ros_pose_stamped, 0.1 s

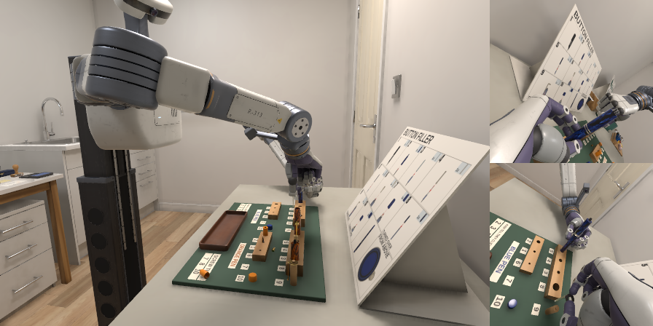R 542 -125 901, 0 0 -100, 28 96 0, 3, tips 18 33 107, 18 58 108, 6 44 64, -10 42 57, -22 41 52. L 546 36 887, -39 -92 0, -92 39 0, 9, tips 15 -35 125, 24 -58 125, 6 -59 124, -10 -43 56, -22 -41 51. Base. Camera 570 -825 1121, -22 96 -18, 97 22 -3
right_pose: {position: {x: 0.5423, y: -0.1250, z: 0.9008}, orientation: {x: -0.140, y: -0.990, z: -0.001, w: 0.001}}
right_gripper: {position: 0.0032}
right_thumb: {thumb_x: 0.0178, thumb_y: 0.0328, thumb_z: 0.1069}
right_index: {index_x: 0.0185, index_y: 0.0577, index_z: 0.1085}
right_middle: {middle_x: 0.0064, middle_y: 0.0444, middle_z: 0.0642}
right_ring: {ring_x: -0.0097, ring_y: 0.0416, ring_z: 0.0575}
right_little: {little_x: -0.0218, little_y: 0.0415, little_z: 0.0525}
left_pose: {position: {x: 0.5459, y: 0.0355, z: 0.8868}, orientation: {x: 0.390, y: -0.590, z: 0.389, w: 0.591}}
left_gripper: {position: 0.0086}
left_thumb: {thumb_x: 0.0150, thumb_y: -0.0348, thumb_z: 0.1246}
left_index: {index_x: 0.0238, index_y: -0.0580, index_z: 0.1251}
left_middle: {middle_x: 0.0056, middle_y: -0.0588, middle_z: 0.1244}
left_ring: {ring_x: -0.0102, ring_y: -0.0429, ring_z: 0.0556}
left_little: {little_x: -0.0219, little_y: -0.0415, little_z: 0.0508}
base: {forward: 0.0000, left: 0.0000, turn_left: 0.000}

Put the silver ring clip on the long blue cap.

right_pose: {position: {x: 0.5397, y: -0.0968, z: 0.9397}, orientation: {x: -0.166, y: -0.986, z: -0.001, w: 0.001}}
right_gripper: {position: 0.0000}
right_thumb: {thumb_x: 0.0183, thumb_y: 0.0361, thumb_z: 0.1052}
right_index: {index_x: 0.0194, index_y: 0.0525, index_z: 0.1060}
right_middle: {middle_x: 0.0065, middle_y: 0.0444, middle_z: 0.0641}
right_ring: {ring_x: -0.0097, ring_y: 0.0417, ring_z: 0.0572}
right_little: {little_x: -0.0215, little_y: 0.0415, little_z: 0.0525}
left_pose: {position: {x: 0.5455, y: 0.0360, z: 0.8869}, orientation: {x: 0.389, y: -0.590, z: 0.389, w: 0.591}}
left_gripper: {position: 0.0000}
left_thumb: {thumb_x: 0.0176, thumb_y: -0.0567, thumb_z: 0.1165}
left_index: {index_x: 0.0211, index_y: -0.0449, index_z: 0.1196}
left_middle: {middle_x: 0.0053, middle_y: -0.0496, middle_z: 0.1202}
left_ring: {ring_x: -0.0105, ring_y: -0.0423, ring_z: 0.0560}
left_little: {little_x: -0.0212, little_y: -0.0406, little_z: 0.0516}
base: {forward: 0.0000, left: -0.0002, turn_left: 0.000}
